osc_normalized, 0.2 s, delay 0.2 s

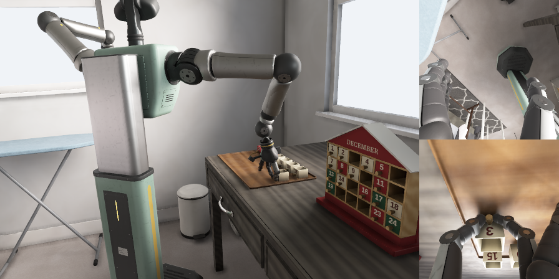R 304 -499 803, 11 -18 -98, 78 62 -2, 10, tips 0 -14 145, 23 103 129, 0 13 147, -23 100 131. L 360 431 1196, 0 0 -100, 0 -100 0, 126, tips 0 76 145, 23 -74 147, 0 -74 147, -23 -74 147. Base. Camera -940 -756 1303, 88 41 -24, 40 -91 -5

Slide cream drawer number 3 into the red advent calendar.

[0.003, -0.006, 0.048, 0.000, 0.000, 0.000, 1.00, 0.000, 0.102, -0.059, 0.000, -0.038, 0.030, 0.000, -0.157, -0.096, 0.000, -0.032, 0.032, 0.000, 0.000, 0.000, 0.000, 0.000, 0.000, -1.00, 0.000, 0.000, 0.000, 0.000, 0.000, 0.000, 0.000, 0.000, 0.000, 0.000, 0.000, 0.000, 0.000, 0.000, 0.000]
